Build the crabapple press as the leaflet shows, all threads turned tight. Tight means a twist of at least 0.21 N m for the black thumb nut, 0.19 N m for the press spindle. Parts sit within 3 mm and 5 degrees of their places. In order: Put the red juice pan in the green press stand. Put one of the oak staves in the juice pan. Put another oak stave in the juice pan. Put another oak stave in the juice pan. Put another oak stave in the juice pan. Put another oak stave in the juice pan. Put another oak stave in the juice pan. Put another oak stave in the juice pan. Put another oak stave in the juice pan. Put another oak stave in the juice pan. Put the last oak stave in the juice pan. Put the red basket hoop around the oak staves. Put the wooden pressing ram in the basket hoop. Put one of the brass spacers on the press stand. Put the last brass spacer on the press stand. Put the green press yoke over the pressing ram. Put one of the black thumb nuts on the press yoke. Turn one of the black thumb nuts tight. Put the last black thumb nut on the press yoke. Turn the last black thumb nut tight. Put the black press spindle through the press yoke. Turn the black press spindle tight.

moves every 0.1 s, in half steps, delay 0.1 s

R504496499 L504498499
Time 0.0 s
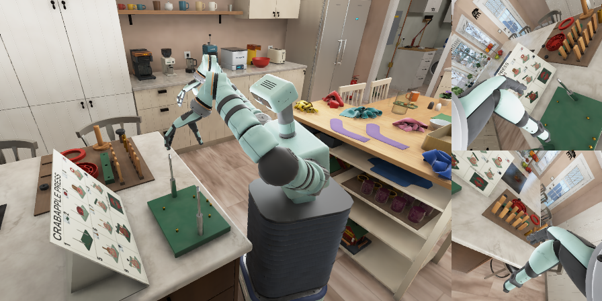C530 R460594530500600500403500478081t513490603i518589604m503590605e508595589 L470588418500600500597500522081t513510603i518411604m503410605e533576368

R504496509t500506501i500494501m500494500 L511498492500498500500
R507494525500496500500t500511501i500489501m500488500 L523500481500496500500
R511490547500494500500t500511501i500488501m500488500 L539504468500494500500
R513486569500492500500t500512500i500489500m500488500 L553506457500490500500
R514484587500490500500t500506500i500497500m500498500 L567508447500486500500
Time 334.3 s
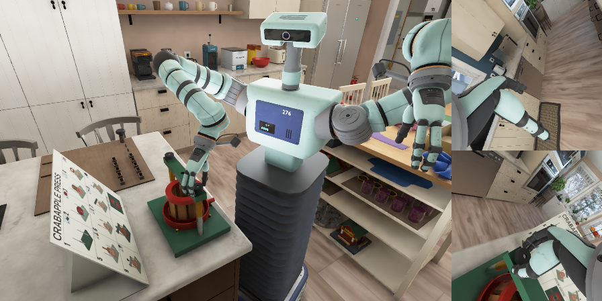C530 R482608388500600500444500417038t513514605i518565606m503564605e452538463 L587555349500600500526500597081t513510603i518411604m503410605e657530405

R499498504t500505500i500494500m500495500
Ri500494500m500497500
Rt500504499i499496499m500498499
Rt501518495i499489497m500494498
Rt503531488i499480493m500490496
R498496502500522500500t504537483i499476490m501488495
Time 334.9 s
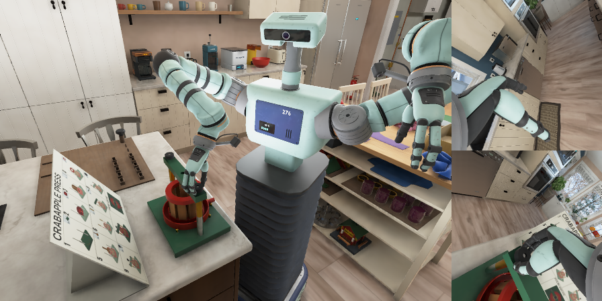C530 R482608388500600500443500418026t513519604i518558605m503557605e452538463 L587555349500600500526500597081t513510603i518411604m503410605e657530405

R498496502500564500500t504535484m501490496
R500496502500592500500m501489496
R500496502500600502500t502530488i503480493m500491497
R500496502500600502500t501523492i503485495m501494498
R500496502498600502500t500517495i503489497m501496499e555514445
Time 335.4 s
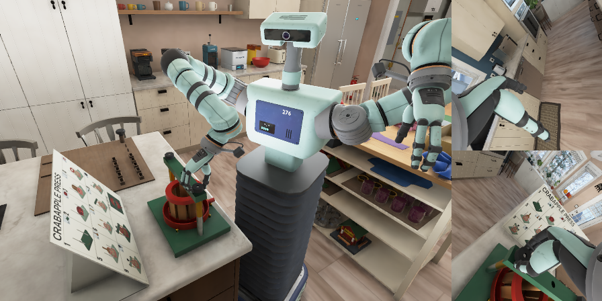C530 R482608388501600500407501464022t513521604i515557605m503555604e463535453 L587555349500600500526500597081t513510603i518411604m503410605e657530405

R500496502498600502500t502512497i500492498m501497499
R500496502500600500500t503509499i500494499m500497500
R500496502500600500500t504506499i499496499m500498499
R500496502500600500500t504505499i499497499
R502496502500600500500t504504499i499497499m500498499
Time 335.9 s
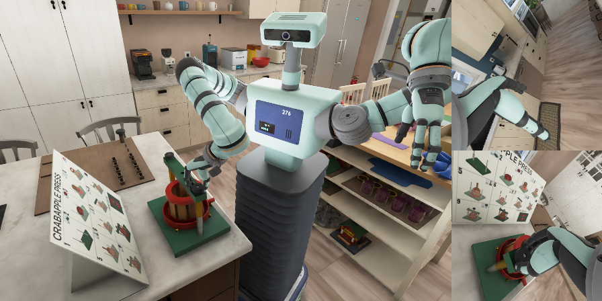C530 R482608388500600500416500554024t510520604i519557605m503557605e476540440 L586555349500600500526500597081t513510603i518411604m503410605e657530405

R500496502500600500500
R500496502498600500500t503508498i499493498m500496499
R500498502498600500500t503516496i499488497m500493498
R500498502500600500500t503524492i499481494m500490496e473546499
R500496502500600500500t504528490i499478493m501489496
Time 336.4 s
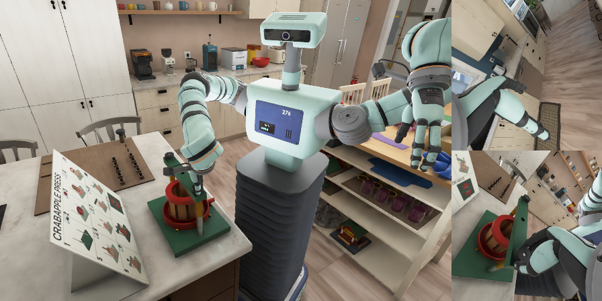C530 R482608388500600499495500600024t513521604i518559605m503557605e478550435 L586555349500600500526500597081t513510603i518411604m503410605e657530405

R498498502500600500500t503526490
R498498502500600500500t502523492i499482494m501491497
R498498502500600498500t501517495i499486496m500493498
R498498502500600498500t501512497i499489497m500495499e421568556
R498498502500578498500t500509498i499492498m500497499
